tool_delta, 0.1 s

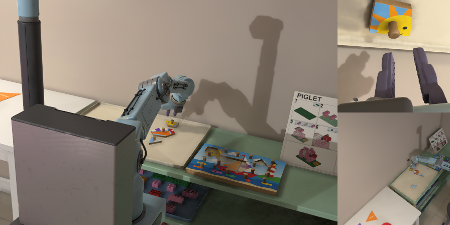R 76 797 1865, -13 87 48, -97 -1 -25, 23. Base. Camera 859, 3 39 92, 100 -7 0

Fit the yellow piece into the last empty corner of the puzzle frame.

R501498504500500501500 B500500500
